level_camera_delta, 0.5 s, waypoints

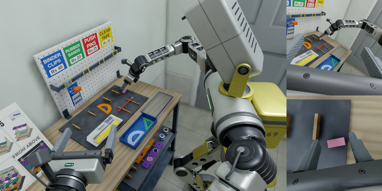R -150 651 902, -55 82 17, 30 0 95, 54. L -151 349 289, 6 7 100, 99 -11 -5, 110. Base. Camera 712, -3 63 77, 100 5 0

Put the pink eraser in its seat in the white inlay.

R494530502500500500500 L500501500 B500500500
